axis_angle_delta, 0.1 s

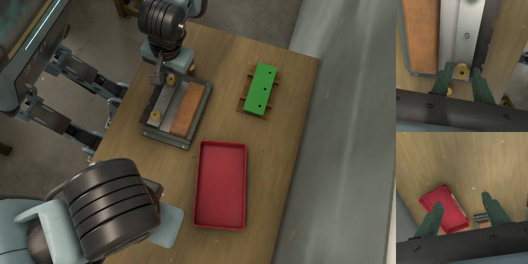R 517 -287 201, 0 0 -100, -100 0 0, 66. L 405 49 52, -1 0 -100, -100 9 1, 33. Base. Camera 597 -279 663, -12 32 -94, 94 33 0

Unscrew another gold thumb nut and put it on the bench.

right position: 0.0 0.0 0.0
left position: 0.1 0.0 0.0; rotation: 0.00 -0.01 -1.00 28.3
base: 0.0 0.0 0.0
